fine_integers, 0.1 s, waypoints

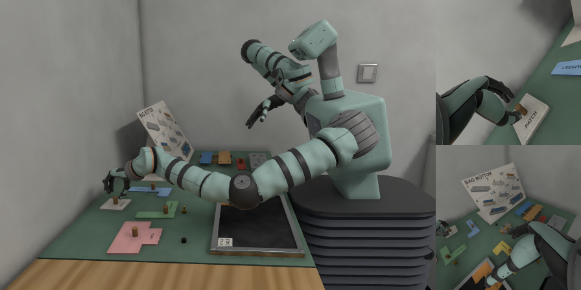R 334 -5 251, 52 50 -70, 39 -86 -33, 81, tips 13 -10 103, 18 89 104, 3 90 105. L 774 125 44, 34 -12 -93, -88 30 -36, 27, tips 12 -19 104, 20 -59 105, 6 -59 105. Base. Camera 403 1002 433, 5 -97 -25, -100 -5 0
33366,-527,25051,-25104,-3673,-8746,8060,1259,-1034,10330,1784,8899,10428,338,8963,10528,77380,12541,4399,-16841,23606,-4377,2736,1246,-1905,10431,1969,-5923,10507,556,-5880,10482,0,0,0

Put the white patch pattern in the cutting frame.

33318,-479,25077,-25095,-3674,-8759,8060,1258,-1031,10331,1784,8896,10429,337,8961,10529,77573,12472,2435,-16746,23703,-4349,2830,1237,-1914,10431,1966,-5918,10509,554,-5885,10479,4,6,-3
